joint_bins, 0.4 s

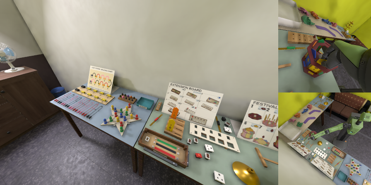R joints 43 59 35 -105 103, 306 -743 951, -3 -5 -100, -90 -43 5, 0, tips 15 40 124, 23 54 125, 6 54 125, -10 43 55. Torso joints 702. Base. Camera 138 8 1474, 81 8 -58, 10 -99 0

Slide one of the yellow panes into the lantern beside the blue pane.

135 128 119 130 131 1 128 128 128 128 128 128 128 128 128 128 128 128 128 128 128 128
